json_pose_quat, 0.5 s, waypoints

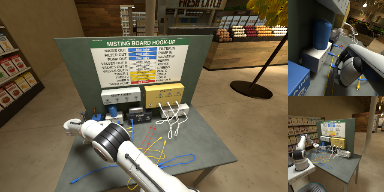R 546 454 855, 36 -9 -93, 21 -96 17, 0, tips 25 51 155, 26 79 157, 9 64 88, -15 62 78, -32 60 71. Base. Camera 28 163 1584, 81 3 -59, 4 -100 0
{"arm": {"position": [0.546, 0.454, 0.855], "rotation": [0.067, 0.974, 0.122, 0.179], "gripper": 0.000, "thumb": [0.025, 0.051, 0.155], "index": [0.026, 0.079, 0.157], "middle": [0.009, 0.064, 0.088], "ring": [-0.015, 0.062, 0.078], "little": [-0.032, 0.060, 0.071]}, "base": [0.000, 0.000, 0.000]}

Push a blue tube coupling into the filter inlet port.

{"arm": {"position": [0.545, 0.455, 0.856], "thumb": [0.026, 0.062, 0.149], "index": [0.028, 0.068, 0.150], "ring": [-0.015, 0.062, 0.079], "little": [-0.031, 0.059, 0.071]}}
